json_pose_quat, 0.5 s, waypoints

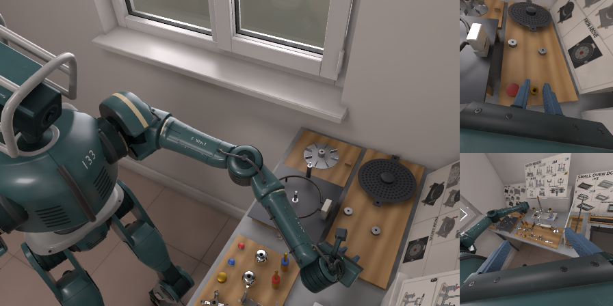R 316 -244 458, 56 68 -47, 73 -67 -10, 110. L 616 431 51, -1 77 -64, 100 0 -1, 27. Base. Camera 779 -94 994, -51 45 -74, 70 71 -6
{"right": {"position": [0.316, -0.244, 0.458], "rotation": [0.245, -0.794, -0.321, -0.454], "gripper": 0.110}, "left": {"position": [0.616, 0.431, 0.051], "rotation": [0.302, -0.642, -0.640, -0.295], "gripper": 0.027}, "base": [0.000, 0.000, 0.000]}

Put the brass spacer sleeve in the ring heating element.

{"left": {"position": [0.615, 0.434, 0.026], "rotation": [0.302, -0.641, -0.640, -0.298]}}
